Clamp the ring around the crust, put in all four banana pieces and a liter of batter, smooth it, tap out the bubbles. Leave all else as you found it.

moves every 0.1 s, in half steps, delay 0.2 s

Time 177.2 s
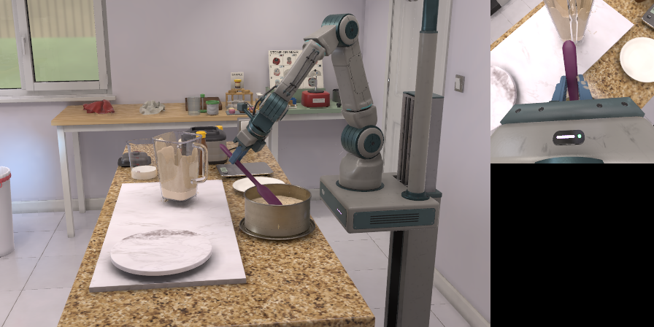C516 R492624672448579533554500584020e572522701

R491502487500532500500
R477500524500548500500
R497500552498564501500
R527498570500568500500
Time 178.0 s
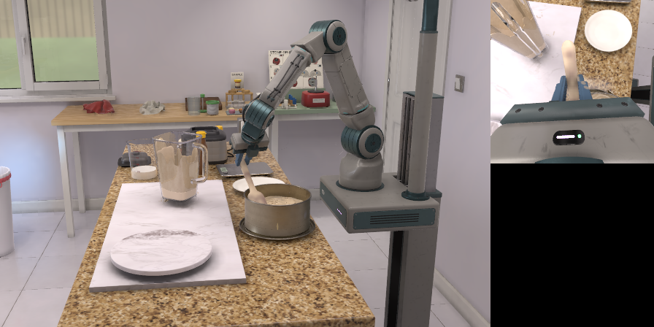C516 R499624685483579559596501527020e563526696

R581498535500570500500
R585498526500570500500
R588500515499570498500
R589500504499570498500
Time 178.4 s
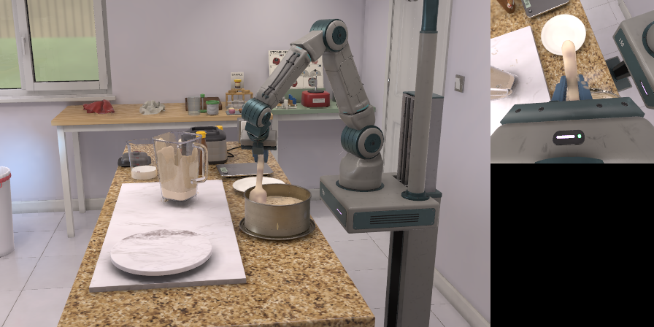C516 R518624693518579559595501469020e564525698

R587500493500570500500
R585498481500570500500
R583500468499568498500
R580500458499568498500
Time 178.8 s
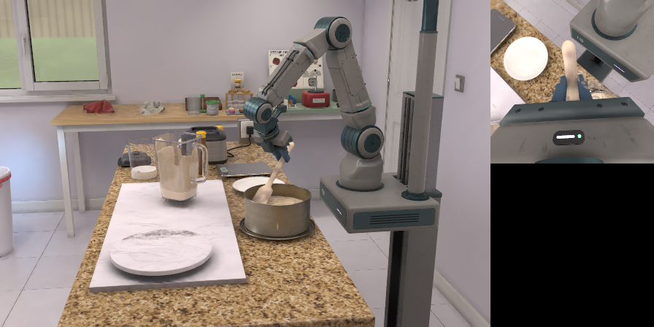C516 R535624691542579545572501431020e568523701

R572500449500570500500
R566500441500570500500
R557500433500570500500
R548500426498570501500
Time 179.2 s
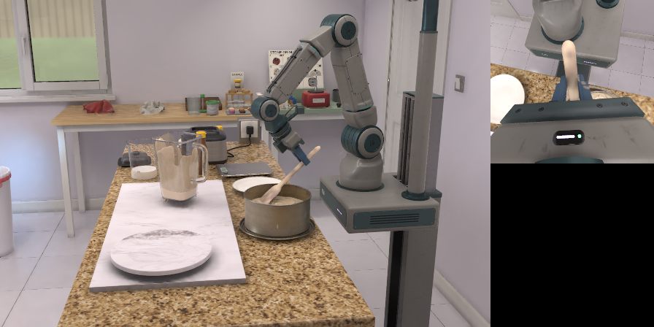C516 R552624679560579515523501403020e573521703

R538500420498570501500
R527500417498570501500
R515500414498570501500
R504500411498570501500
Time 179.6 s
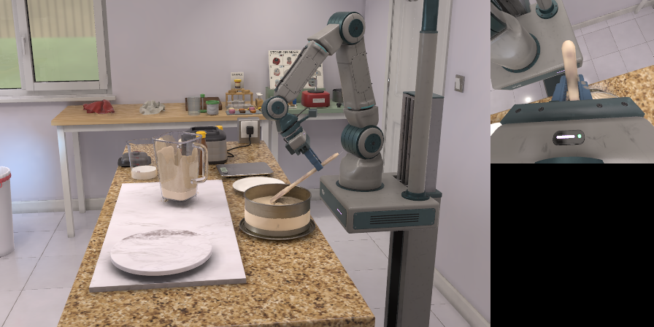C516 R559624664560579487478501402020e579519706

R492500411498570501500
R482500414499570503500
R471500418499570503500
R459500422499570503500
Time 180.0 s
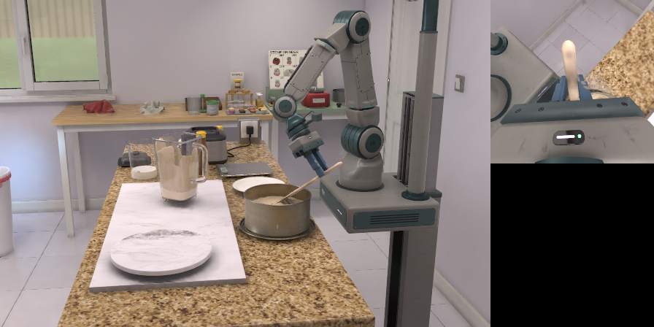C516 R558624645546579459433501426020e583519707

R449500428499570503500
R441500434499570503500
R433500443499572503500
R431500453499566503500
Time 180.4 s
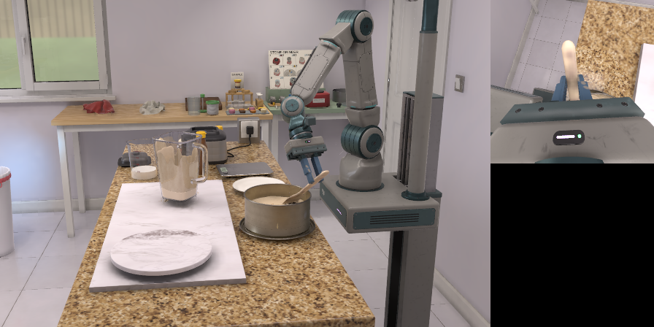C516 R547624629520579442405501469020e585519706

R453500473501542502500
hold
hold
hold
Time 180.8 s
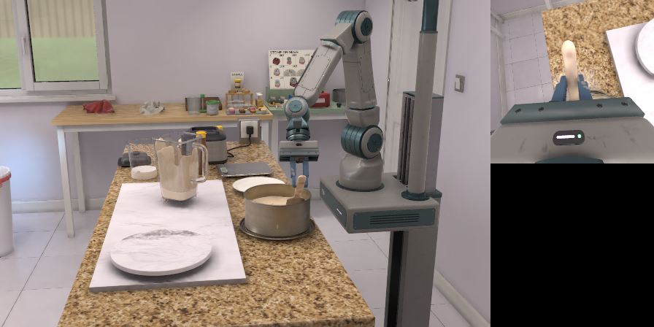C516 R538624623500579439400501500020e584519704

R500500500
hold
hold
R499500528500472500500
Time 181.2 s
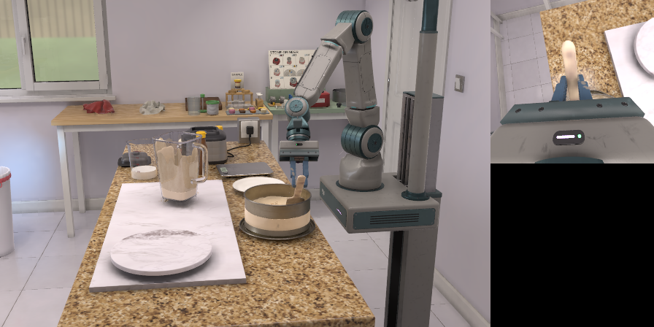C516 R538624623500579439400500500020e584519705

R500500550500446500500
R509500545499438498500
R526500522499442498500
R541500487500458500500
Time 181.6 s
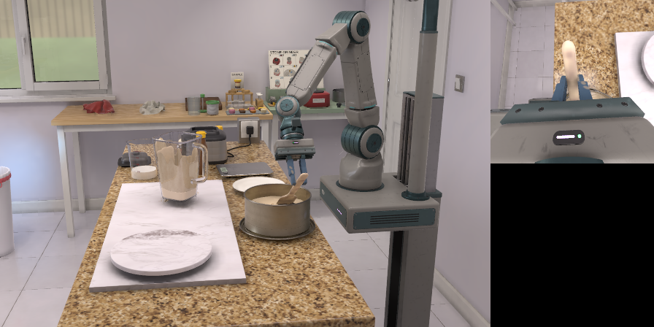C516 R539624630518579441405500470020e580519704

R550498459500476500500
R554500445502482499500
R545500445500484500500
R506500460500480500500
